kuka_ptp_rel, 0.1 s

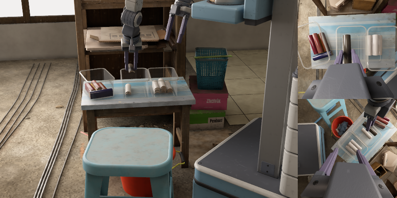R joints -17 47 122 -95 -18 31, 629 -1 592, 5 34 -94, 99 -14 0, 60. L joints -1 71 97 -78 -13 39, 762 120 474, 25 -23 -94, -67 -75 0, 25. Torso joints 504. Camera -423 1443 1044, 59 -72 -38, -78 -63 -1

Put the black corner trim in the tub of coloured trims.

L: PTP_REL {A1 1.23, A2 1.36, A3 -4.64, A4 -12.96, A5 -0.82, A6 13.96}
L: GRIP(20.6)
